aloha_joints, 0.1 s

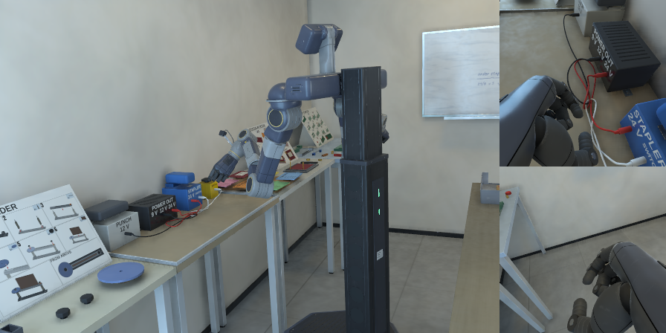R joints 67 30 18 91 13 -68 35, 263 -734 185, 68 -19 -71, -27 -96 0, 10, tips 17 29 106, 18 65 108, 6 43 74, -10 40 66, -21 39 59. L joints 3 28 -35 94 -33 -115 138, 520 200 144, 64 9 -77, 32 -93 15, 10, tips 17 -29 106, 18 -65 108, 6 -43 74, -10 -41 64, -22 -40 58. Torso joints 591. Base. Camera -1038 1552 610, 69 -70 -20, -72 -69 -7
[0.061, 0.495, -0.611, 1.643, -0.572, -2.011, 2.412, 0.10, 0.017, -0.029, 0.106, 0.018, -0.065, 0.108, 0.006, -0.043, 0.074, -0.010, -0.041, 0.064, -0.022, -0.040, 0.058, 1.177, 0.516, 0.313, 1.586, 0.220, -1.182, 0.602, 0.10, 0.017, 0.029, 0.106, 0.018, 0.065, 0.108, 0.006, 0.043, 0.074, -0.010, 0.040, 0.066, -0.021, 0.039, 0.059, 0.591, 0.000, 0.000, 0.000]

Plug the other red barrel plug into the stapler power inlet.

[-0.201, 0.387, -0.353, 1.796, -0.833, -2.010, 2.319, 0.10, 0.017, -0.030, 0.106, 0.018, -0.064, 0.107, 0.006, -0.043, 0.074, -0.010, -0.041, 0.065, -0.021, -0.040, 0.059, 1.176, 0.516, 0.312, 1.589, 0.218, -1.185, 0.604, 0.10, 0.017, 0.029, 0.106, 0.018, 0.065, 0.108, 0.006, 0.044, 0.074, -0.010, 0.040, 0.066, -0.021, 0.039, 0.060, 0.590, 0.000, 0.000, 0.000]
